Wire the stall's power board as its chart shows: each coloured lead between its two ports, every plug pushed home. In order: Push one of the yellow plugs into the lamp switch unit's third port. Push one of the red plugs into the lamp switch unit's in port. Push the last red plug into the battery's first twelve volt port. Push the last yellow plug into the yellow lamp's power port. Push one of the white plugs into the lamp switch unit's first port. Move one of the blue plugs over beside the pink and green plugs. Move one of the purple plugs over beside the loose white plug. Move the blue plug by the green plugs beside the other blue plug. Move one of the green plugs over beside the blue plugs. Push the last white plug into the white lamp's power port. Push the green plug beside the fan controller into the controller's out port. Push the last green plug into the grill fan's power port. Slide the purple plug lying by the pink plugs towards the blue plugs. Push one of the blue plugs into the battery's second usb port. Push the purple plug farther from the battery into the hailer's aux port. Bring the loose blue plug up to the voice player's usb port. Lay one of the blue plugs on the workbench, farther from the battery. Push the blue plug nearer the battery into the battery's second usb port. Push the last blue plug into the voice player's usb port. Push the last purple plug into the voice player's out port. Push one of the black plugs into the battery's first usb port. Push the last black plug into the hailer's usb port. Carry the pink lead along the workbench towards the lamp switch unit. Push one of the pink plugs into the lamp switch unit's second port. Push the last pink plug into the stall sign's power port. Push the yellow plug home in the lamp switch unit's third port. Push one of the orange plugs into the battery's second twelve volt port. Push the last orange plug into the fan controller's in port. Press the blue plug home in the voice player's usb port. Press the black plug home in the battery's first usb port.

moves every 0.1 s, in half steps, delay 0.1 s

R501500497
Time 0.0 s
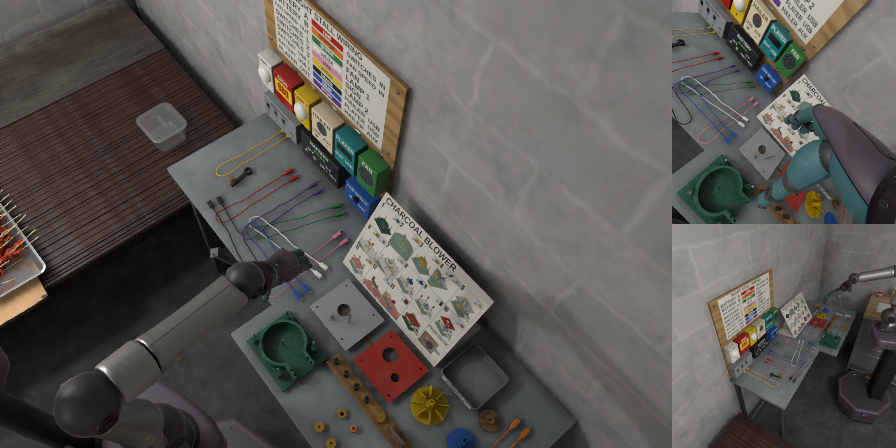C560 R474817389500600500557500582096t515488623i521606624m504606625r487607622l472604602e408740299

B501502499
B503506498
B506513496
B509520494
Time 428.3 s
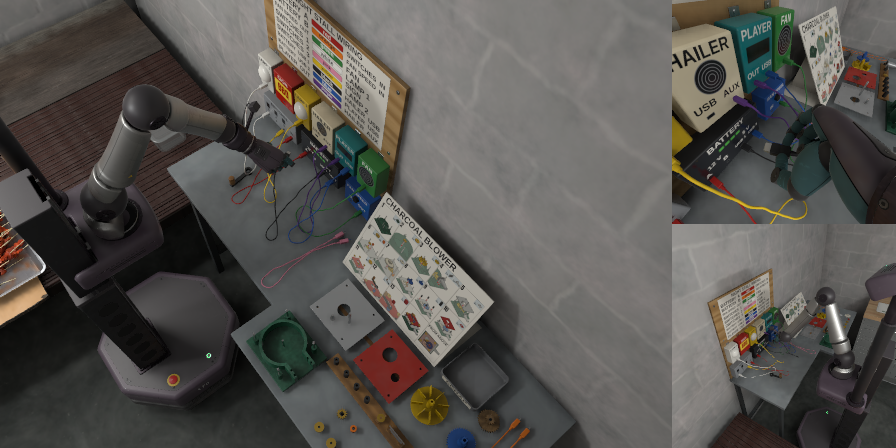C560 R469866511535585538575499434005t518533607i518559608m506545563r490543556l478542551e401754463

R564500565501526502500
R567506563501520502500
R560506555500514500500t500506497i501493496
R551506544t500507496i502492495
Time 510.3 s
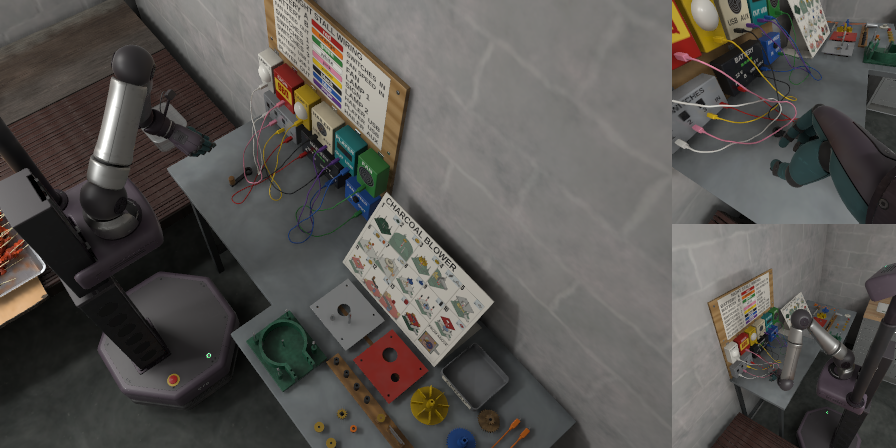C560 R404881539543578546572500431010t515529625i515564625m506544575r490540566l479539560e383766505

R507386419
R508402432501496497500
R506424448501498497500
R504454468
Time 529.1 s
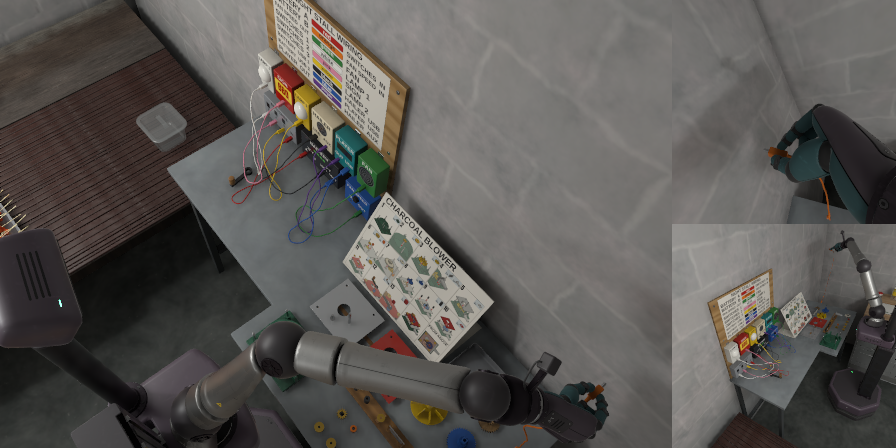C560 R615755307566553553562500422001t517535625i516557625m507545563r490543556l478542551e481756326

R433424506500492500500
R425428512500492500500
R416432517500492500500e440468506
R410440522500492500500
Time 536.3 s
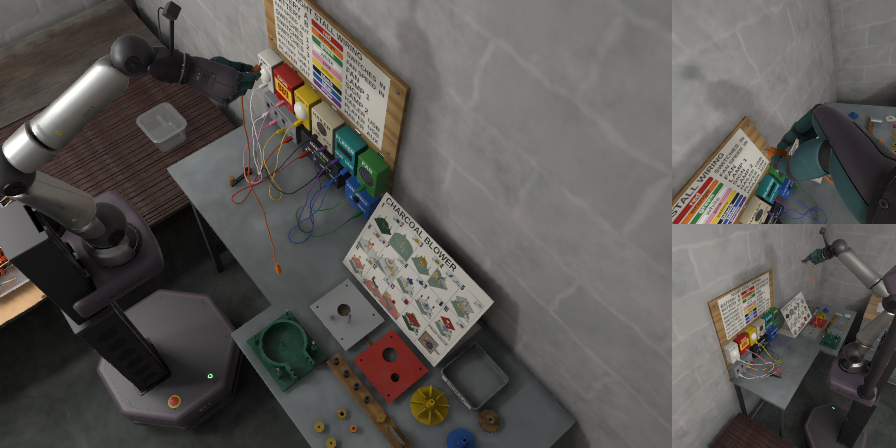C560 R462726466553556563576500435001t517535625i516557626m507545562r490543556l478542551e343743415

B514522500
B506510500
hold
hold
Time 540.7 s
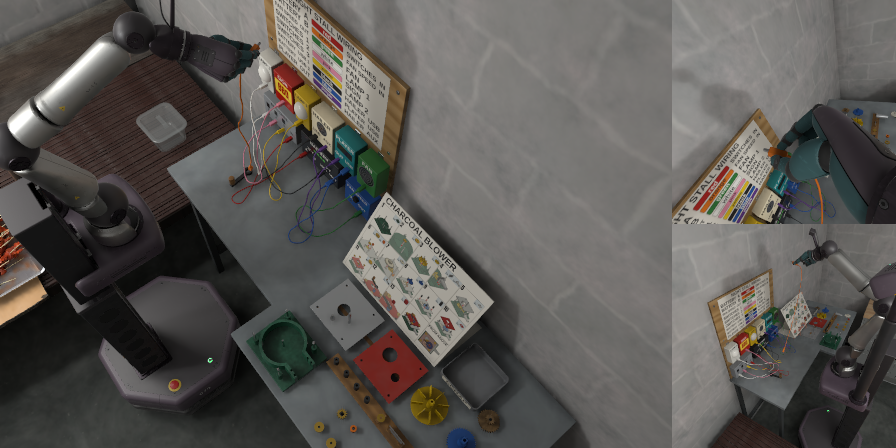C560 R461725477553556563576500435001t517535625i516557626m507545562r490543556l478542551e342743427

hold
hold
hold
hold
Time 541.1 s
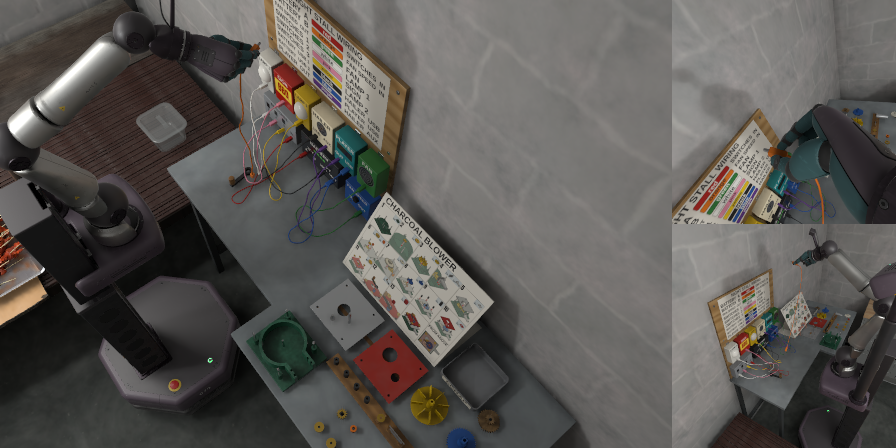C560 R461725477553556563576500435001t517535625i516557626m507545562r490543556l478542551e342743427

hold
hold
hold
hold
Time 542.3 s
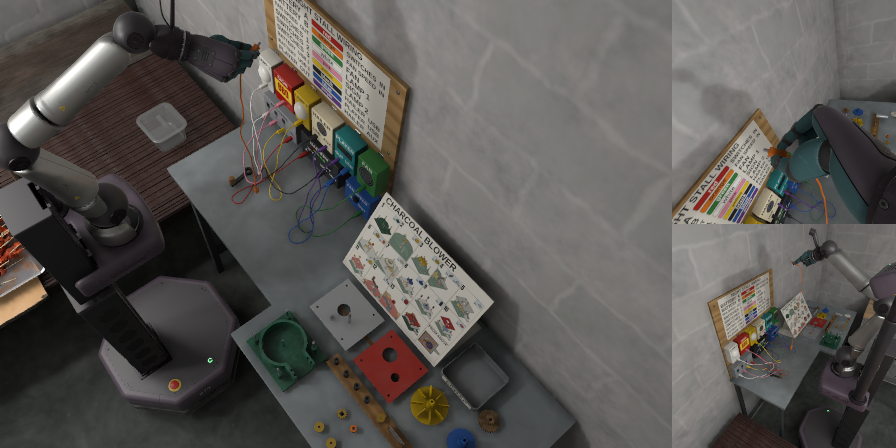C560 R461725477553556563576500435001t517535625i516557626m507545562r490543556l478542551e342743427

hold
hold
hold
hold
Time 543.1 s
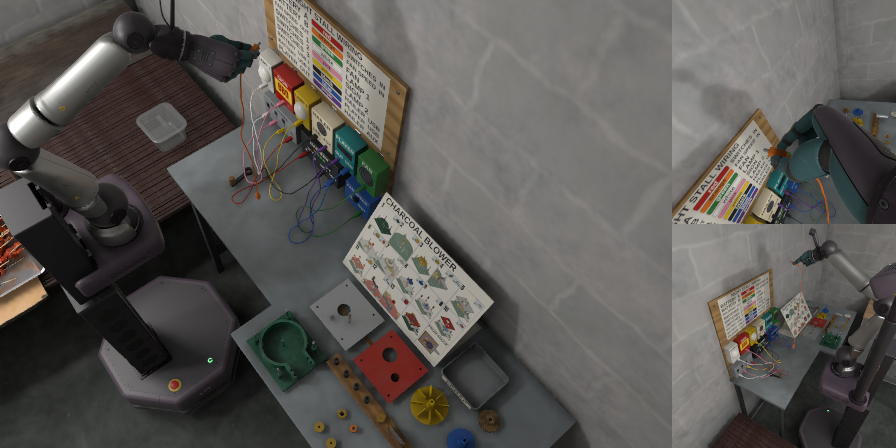C560 R461725477553556563576500435001t517535625i516557626m507545562r490543556l478542551e342743427

hold
hold
hold
hold
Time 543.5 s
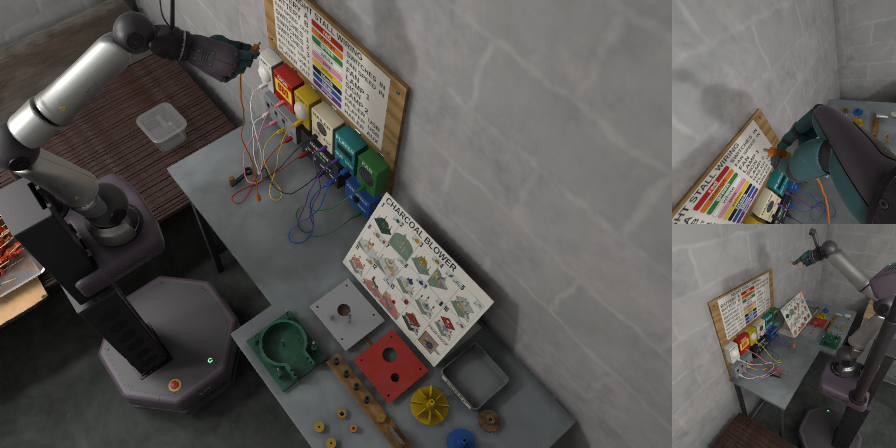C560 R461725477553556563576500435001t517535625i516557626m507545562r490543556l478542551e342743427

hold
hold
hold
hold
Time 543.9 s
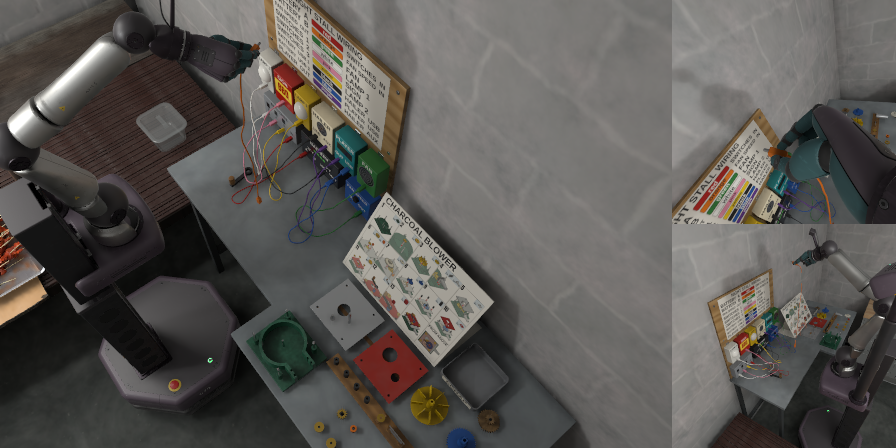C560 R461725477553556563576500435001t517535625i516557626m507545562r490543556l478542551e342743427

Rt500512496i503485494
hold
hold
hold
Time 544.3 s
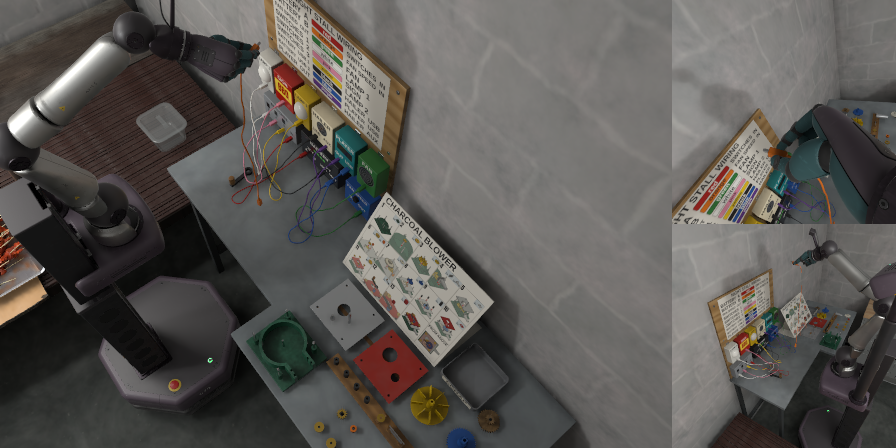C560 R461725477553556563576500435001t517534625i517556625m507545562r490543556l478542551e342743427

Rt501514496
hold
hold
hold
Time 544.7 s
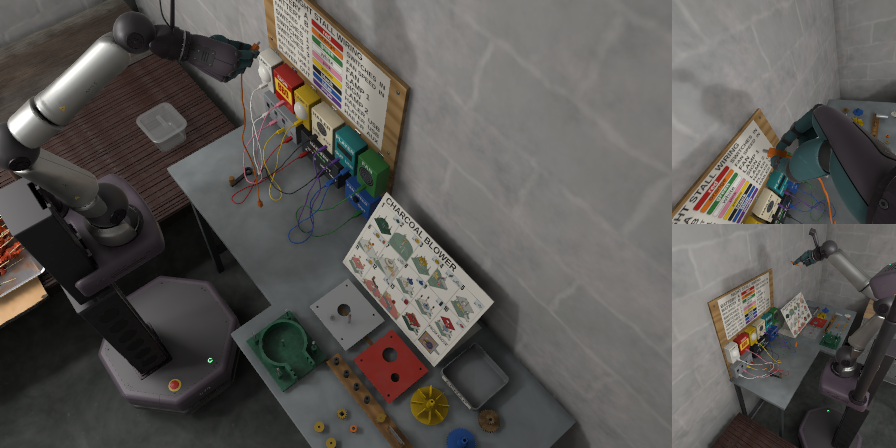C560 R461725477553556563576500435001t516534625i517556625m507545562r490543556l478542551e342743427

hold
hold
hold
hold
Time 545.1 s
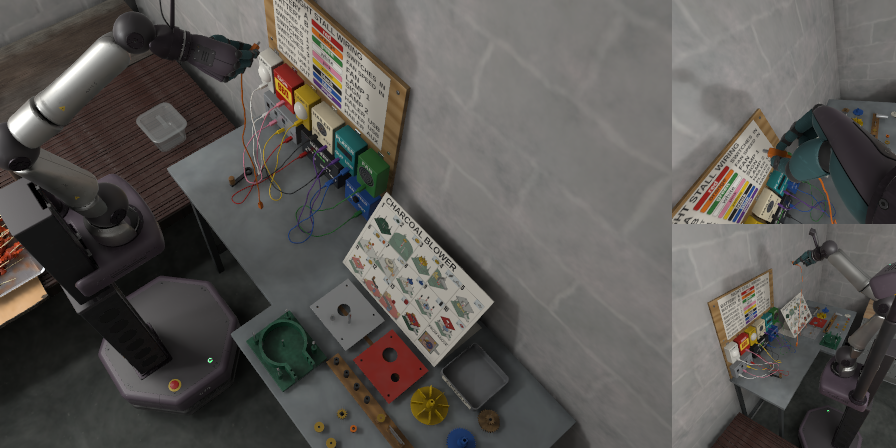C560 R461725477553556563576500435001t516534625i517556625m507545562r490543556l478542551e342743427

hold
Rt502514496i501487495
hold
hold
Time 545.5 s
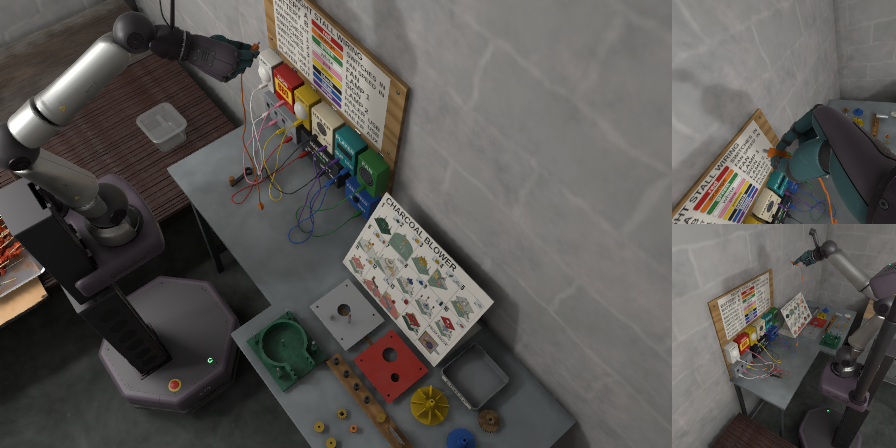C560 R461725477553556563576500435001t516534625i516556625m507545562r490543556l478542551e342743427

hold
hold
hold
hold
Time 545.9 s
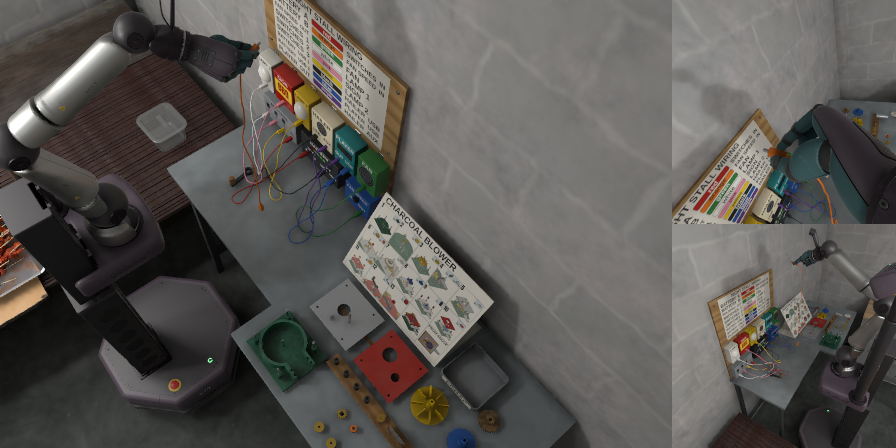C560 R461725477553556563576500435001t517534625i516556625m507545562r490543556l478542551e342743427

hold
hold
hold
hold
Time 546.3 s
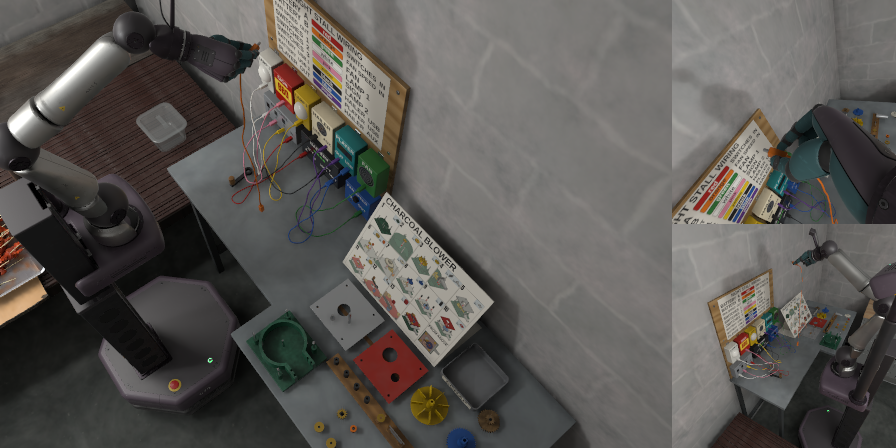C560 R461725477553556563576500435001t517534625i516556625m507545562r490543556l478542551e342743427

hold
hold
hold
hold
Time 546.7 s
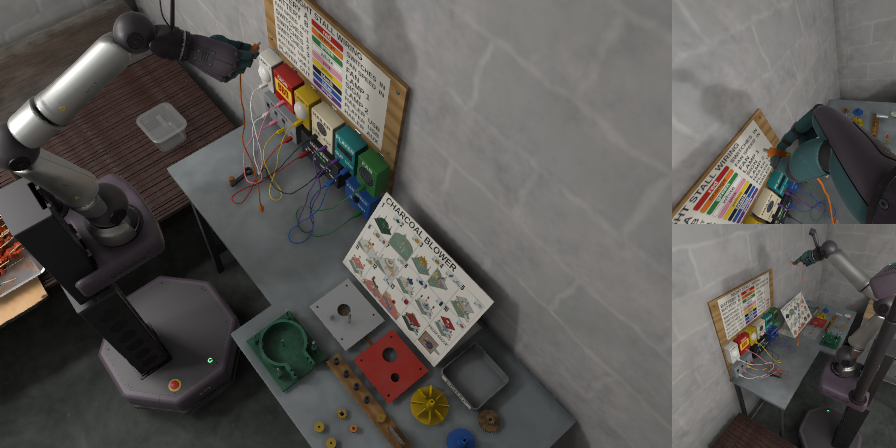C560 R461725477553556563576500435001t517534625i516556625m507545562r490543556l478542551e342743427

hold
hold
hold
hold
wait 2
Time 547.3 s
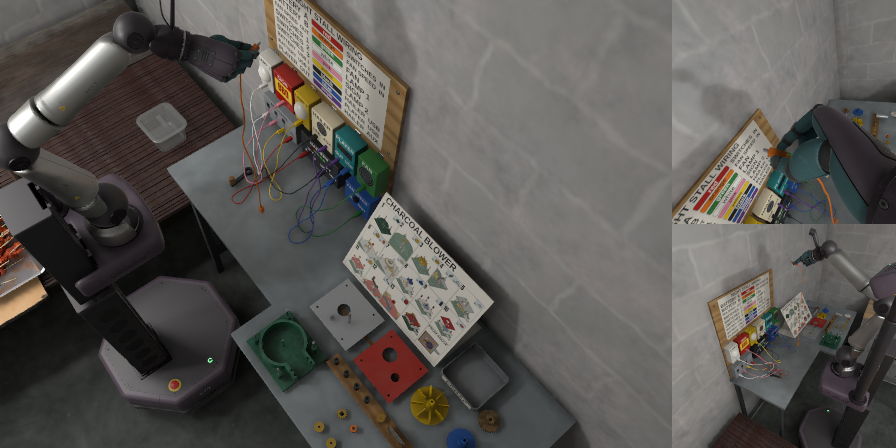C560 R461725477553556563576500435001t517534625i516556625m507545562r490543556l478542551e342743427

hold
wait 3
R498500501499510503500
R496500502497520503500
R494500502497520503500
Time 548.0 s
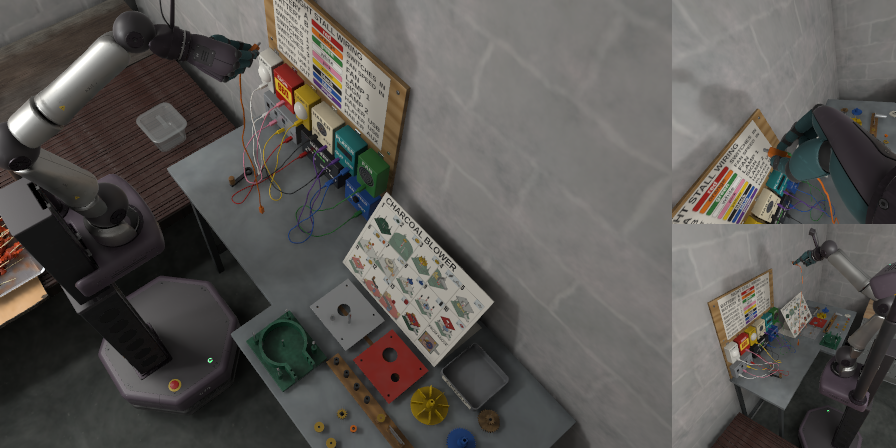C560 R460725477554556562575501434001t517534625i516556625m507545562r490543556l478542551e342743427

R494502502497514503500
R493504503
R492506501
R488506503
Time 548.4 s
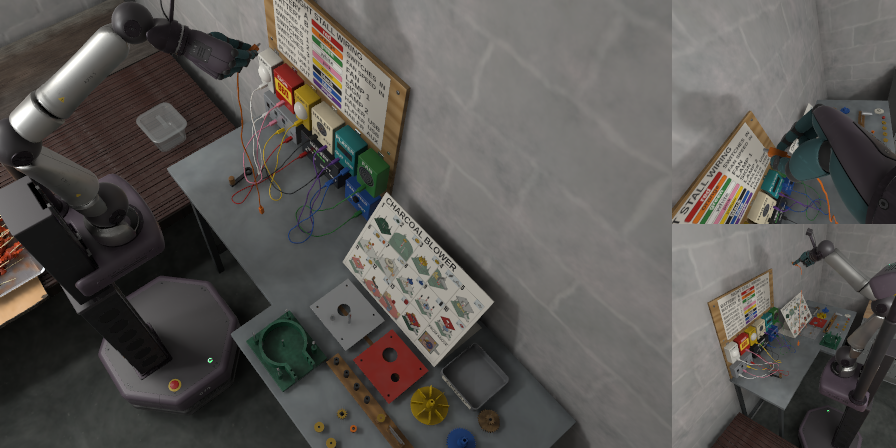C560 R460726478558558557569501428001t517534625i516556625m507545562r490543556l478542551e343742429

R486508504500502500500
R483510507497512503500
R478512509496524506500
R474516515495534509500
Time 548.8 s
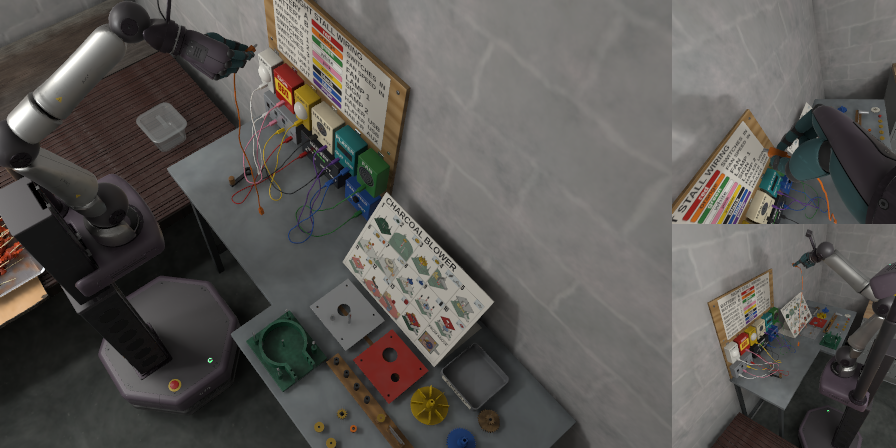C560 R457727478559559555567501426001t517534625i516556625m507545562r490543556l478542551e342743428

R470518517493538509500
R467524520493540509500t502518494i503485494
R465530521493540509500t502521492i503482492
R464536522494540511500t503523491i504479491
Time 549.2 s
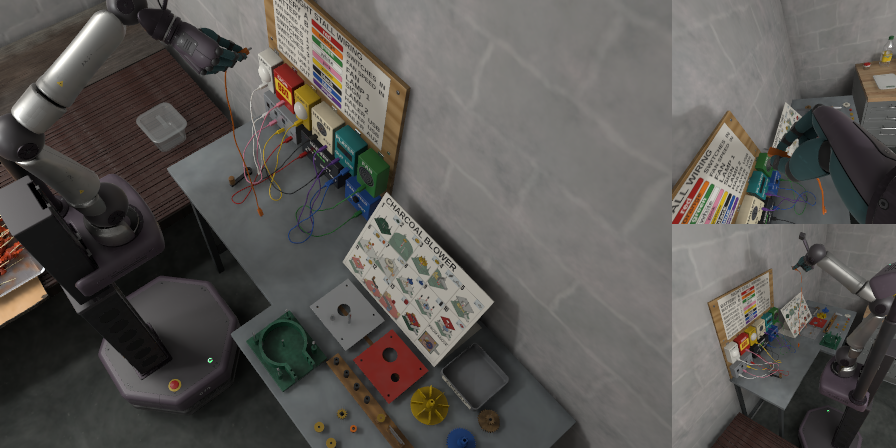C560 R453731481566564540551501414001t517535625i516556625m507545562r490543556l478542551e344742432

R465542521493540514500t503525490i505477489
R467548520492536516500t502527488i505474487
R472554516492532518500t502528487i506473486
R476560510495524515500t502528488
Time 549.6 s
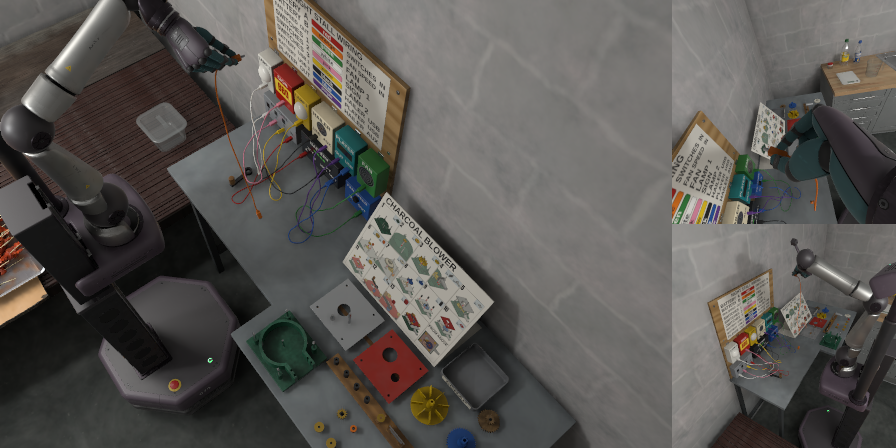C560 R448738484568570523532500405000t518536625i516556625m507545562r490543556l478542551e348741436

R484564502496518512500
R491570493t501521492i504479491
R498574486t500513496i502487495
R505578476
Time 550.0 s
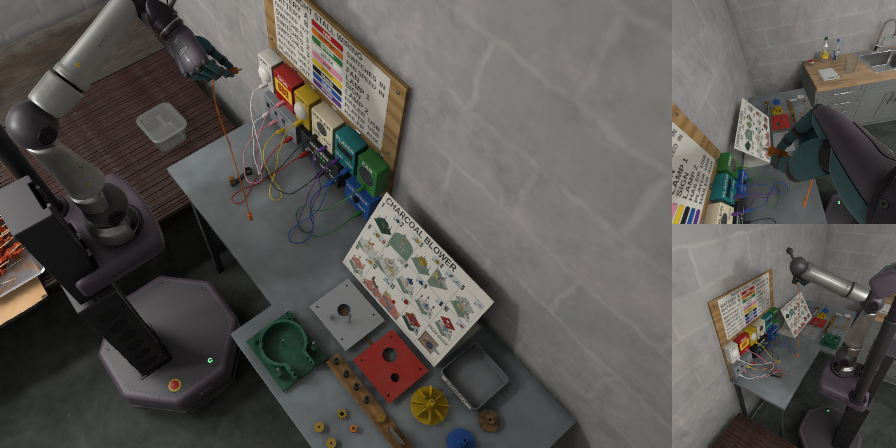C560 R445748484565574515523500403000t518535625i516556625m507545562r490543556l478542551e351740438

R513580469
R521584461
R529588455
R539592447t501517494i503484494
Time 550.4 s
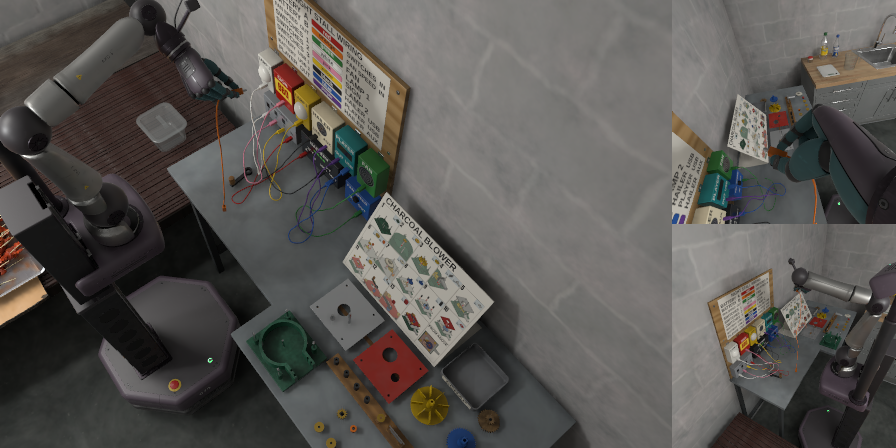C560 R447761480565574515522500403001t518535625i516556625m507545562r490543556l478542551e347741435

R546594440500498500500t501520493i504481492
R555596434500496500500t501522491i504479490
R554592432500494500500t501525490i500475488
R541568446t506527489i498473486
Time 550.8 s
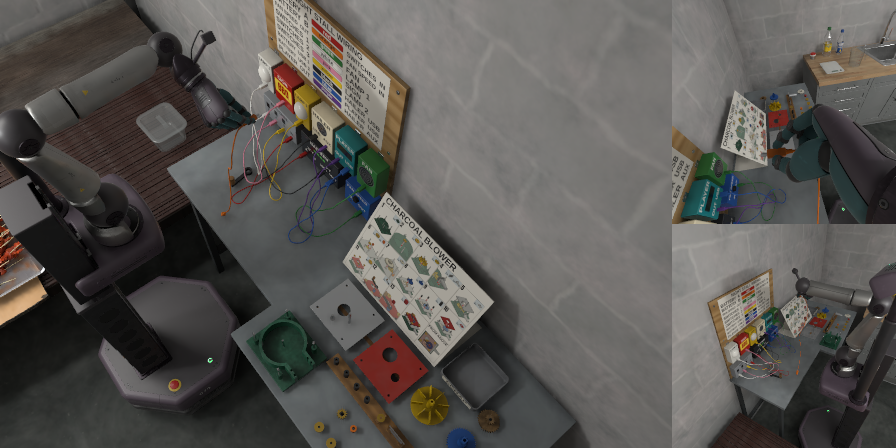C560 R455776471565574516524500403000t514536624i521556625m507545562r490543556l478542551e344741434

R524540468500496500500t509528488
hold
Rt506521492i503480491
R499500498t502514495i501488495
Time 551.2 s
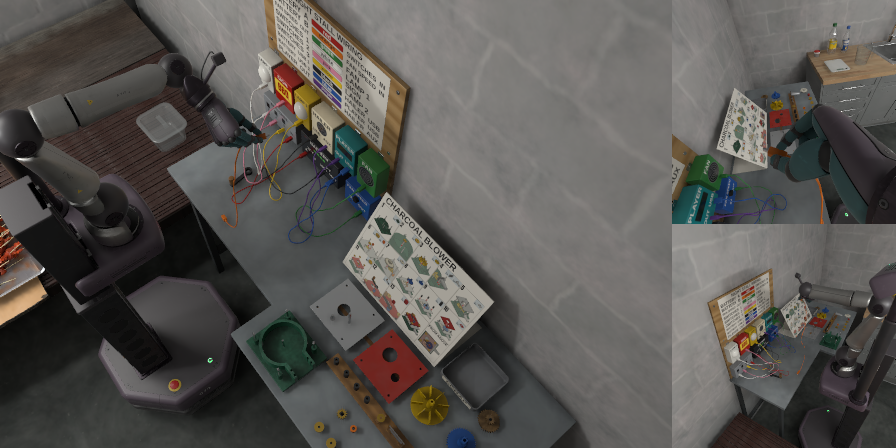C560 R459783466565574517526500403000t519535625i516556625m507545562r490543556l478542551e343741434

Ri502488495
hold
Rt499513496
hold
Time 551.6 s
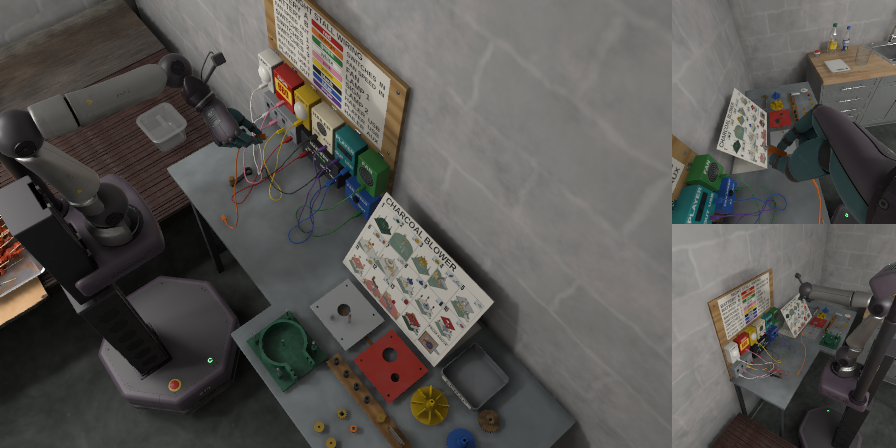C560 R459783466565574517526500403001t519535625i516557625m507545563r490543556l478542551e343742434

Re507500491
Re512500482
Re517500478
R501500497e517502478
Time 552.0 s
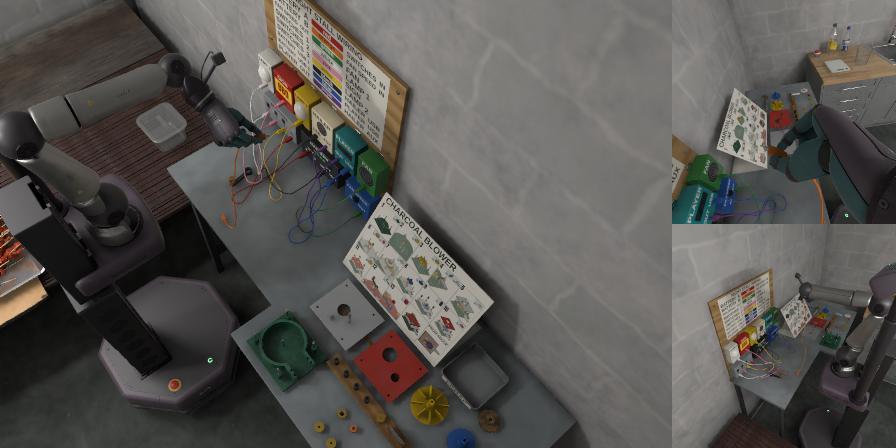C560 R459782466565574517526500403001t519535625i516557625m507545563r490543556l478542551e344742433

Re519502477
Re518502475
Re520502474
Re522502474
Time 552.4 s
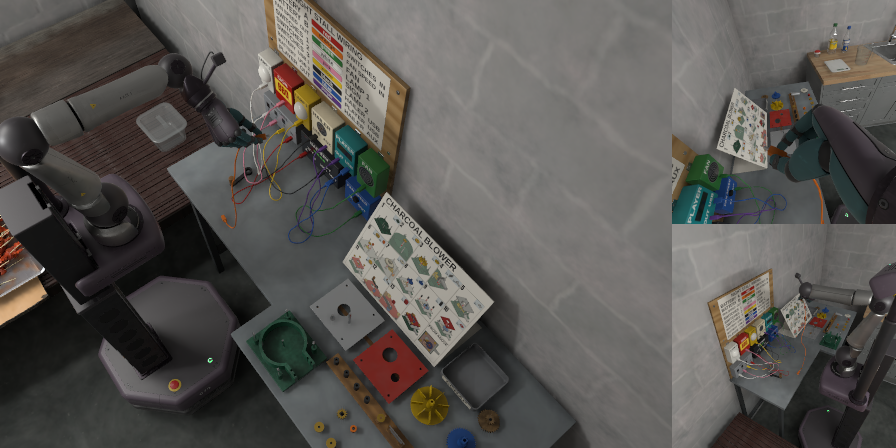C560 R459782466565574517526500403001t519535625i516557625m507545563r490543556l478542551e347742429

Re523504473
Re525504472
Rt498513496i502486495e527506471
Re528506469
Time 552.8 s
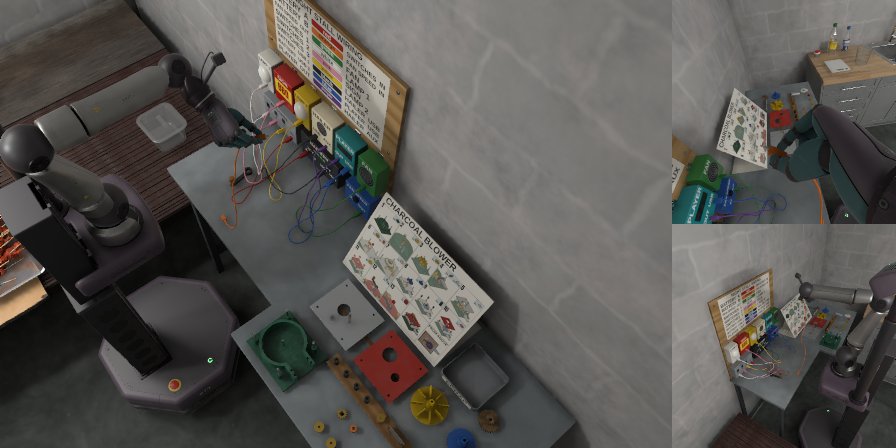C560 R459782466565574517526500403001t519535625i516557625m507545563r490543556l478542551e350742425

R501500497e530508468
R515522483500498500500e518506475
R533554460500494500500e505504485
R548584443500492500500e497500497
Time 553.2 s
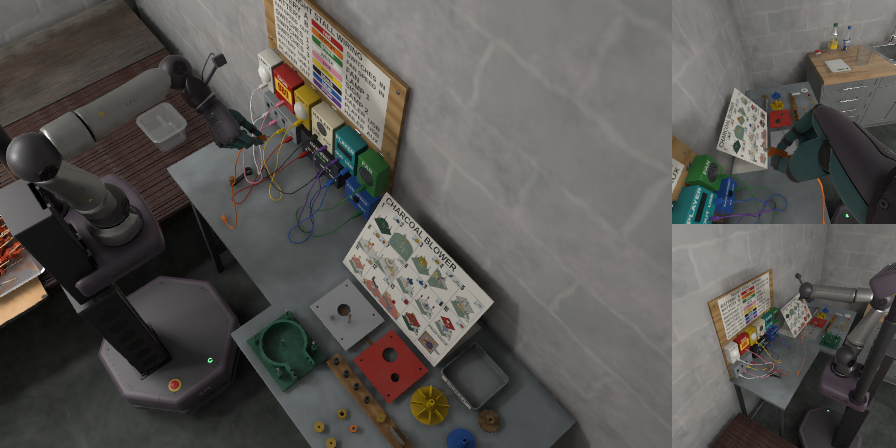C560 R460784465565574517526500404001t517535625i516557625m507545562r490543556l478542551e354743420

R552602437502490499500t501514496
R549612441500488500500t502517494i503483493
R543620447501486502500t502520493i504480492
R536624457501484502500t502523491i504478490e506486560
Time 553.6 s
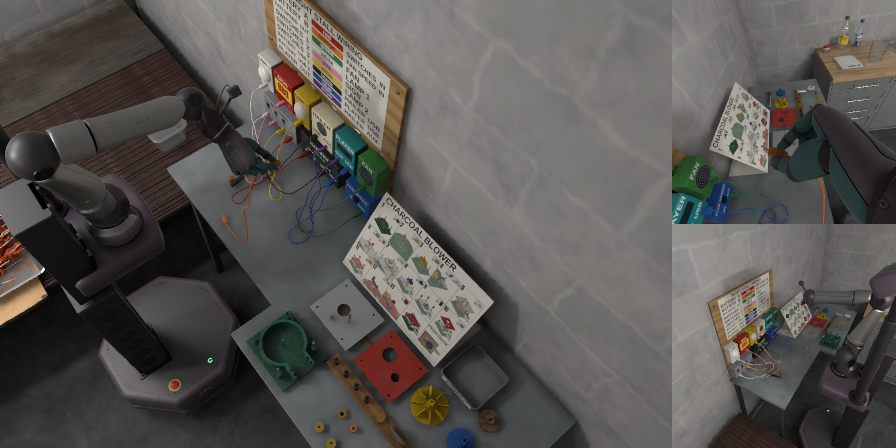C560 R468800456564574521531500405001t517535625i516556625m507545562r490543556l478542551e354743421

R531628465501484502500t502526489i505475488e512484586
R522628476499482503500t502528488i505473486e520484622
R516628487499480503500i505472486
R507608495499484503500
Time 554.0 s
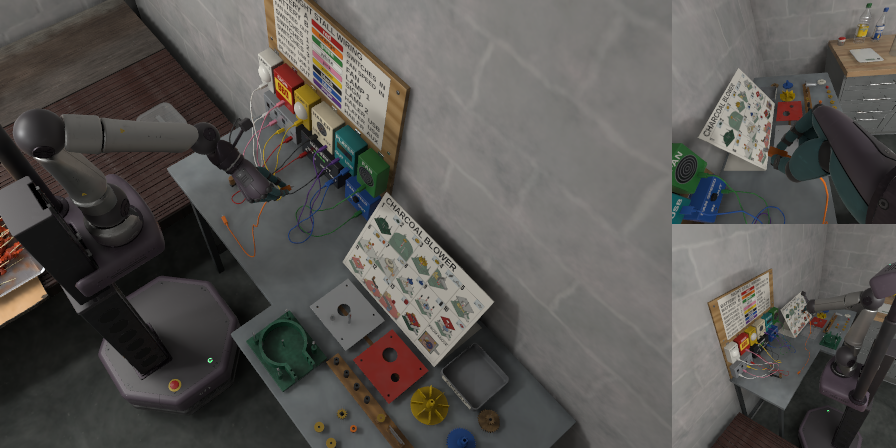C560 R473819451561575527540500408000t517536625i516556625m507545562r490543556l478542551e355741433

R502578499499488503500t503528488
R498550501501492502500
R497534499
R496530502501496502500t502524490i504477489
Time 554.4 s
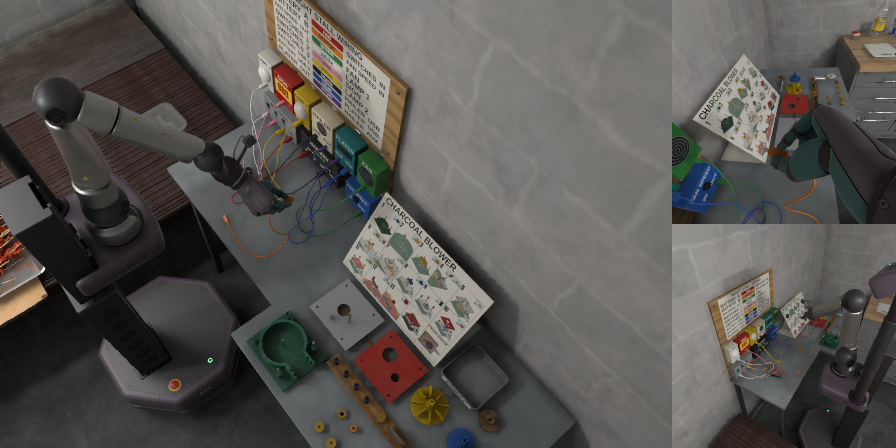C560 R474832451558576530546500411000t517535625i516556625m507545562r490543556l478542551e359740455

R497528503500496500500t501515495i503485494
R497526503500496500500t501513496i502487495
R496536502500496504500e517526593
R496540500e517554655
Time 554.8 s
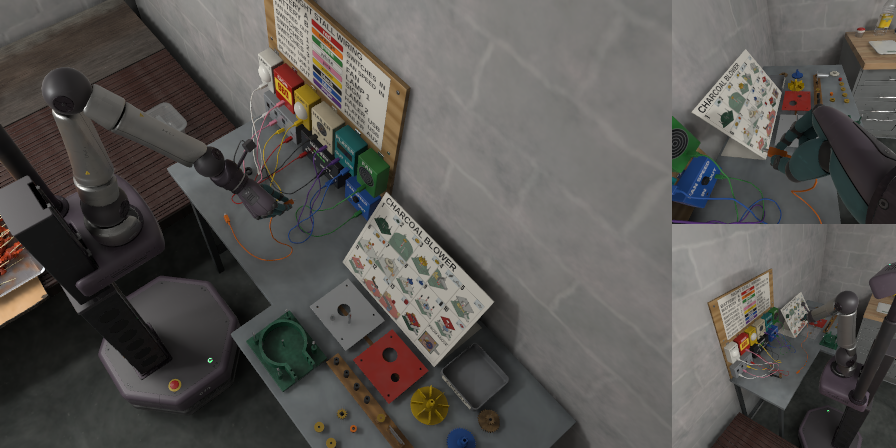C560 R473836452557576532548500412001t517535625i517556625m507545562r490543556l478542551e362742463

R493536505500496504500e515594713
R491552521503492501500e523620718
R486574534505488502500e534620674
R480600545509486505500e543596614
